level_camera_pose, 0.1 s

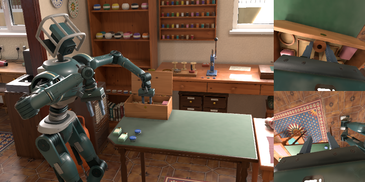R -220 608 1363, 18 98 -4, -95 18 26, 49. L 33 868 2054, 0 100 0, -96 0 28, 41. Base. Camera 1740, -2 35 94, 100 5 0
R445652591518598496405518526049 L508717764500600500404500528041 B500500500

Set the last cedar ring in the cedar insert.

L508719764501600500404500528038
